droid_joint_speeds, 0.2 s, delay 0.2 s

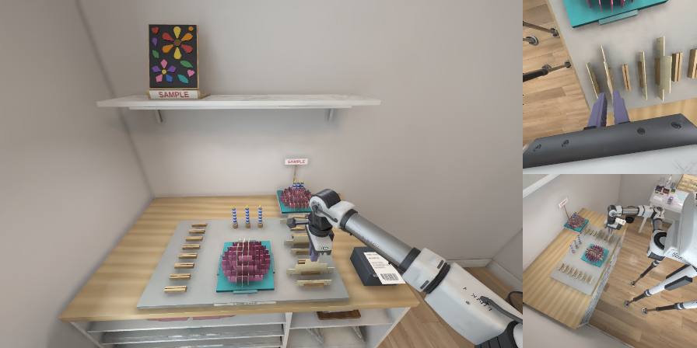R joints 84 92 -87 116 -86 92 -59, 635 -193 125, -1 0 -100, 100 1 -1, 12. Torso joints 677. Base. Camera 261 -4 655, 87 -3 -49, -4 -100 0

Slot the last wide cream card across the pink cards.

[0.00, -0.01, -0.02, 0.00, -0.02, -0.01, -0.01, 0.89, 0.000, 0.000, 0.000, 0.00]
